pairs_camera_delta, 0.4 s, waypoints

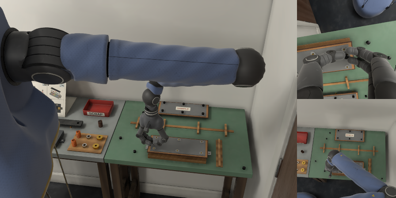R 18 206 1488, 2 82 58, -93 -20 32, 3, tips 0 -15 159, 15 8 159, -15 14 161. Base. Camera 1909, -3 -82 -57

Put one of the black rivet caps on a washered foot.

position x=+1 y=+5 z=-1 grip=-3 thumb thumb_x=+0 thumb_y=+3 thumb_z=-1 index index_x=+0 index_y=+1 index_z=+0 middle middle_x=+0 middle_y=-5 middle_z=-2 | base forward=+0 left=+0 turn_left=+0.0
